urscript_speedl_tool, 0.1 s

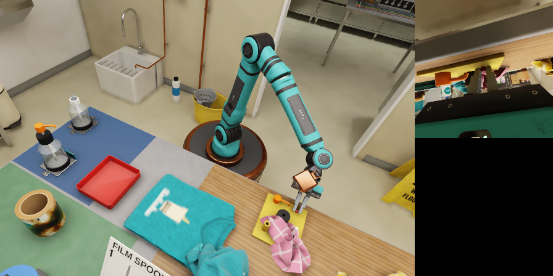R 446 891 504, -38 59 -71, 88 0 -47, 12. Base. Camera 917, 7 71 70, 100 -9 0

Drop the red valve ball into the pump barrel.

speedl(in_tool([-0.050, -0.004, -0.036, 0.00, 0.00, 0.00]), a=5)
rq_move(255)
set_base([0.000, 0.000, 0.00])
